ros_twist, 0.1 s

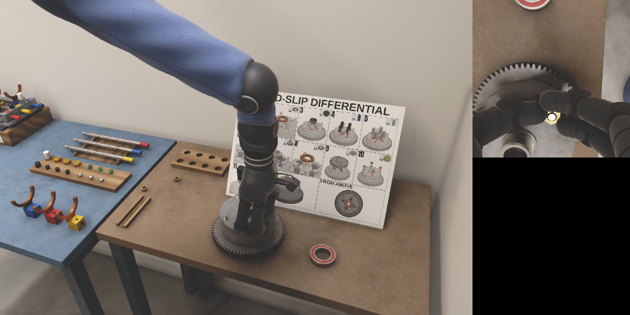R 502 -753 878, 0 0 -100, -76 66 0, 0, tips 0 -15 158, 15 -2 154, -15 17 161. Base. Camera -131 -587 1524, 81 -15 -57, -22 -97 -6

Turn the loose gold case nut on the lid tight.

twist: {linear: {x: 0.000, y: 0.000, z: 0.000}, angular: {x: 0.01, y: 0.00, z: -0.62}}
gripper: {position: 0.000}
thumb: {thumb_x: 0.000, thumb_y: 0.000, thumb_z: 0.000}
index: {index_x: 0.000, index_y: 0.000, index_z: 0.000}
middle: {middle_x: 0.000, middle_y: 0.000, middle_z: 0.000}
cmd_vel: {linear: {x: 0.000, y: 0.000}, angular: {z: 0.00}}
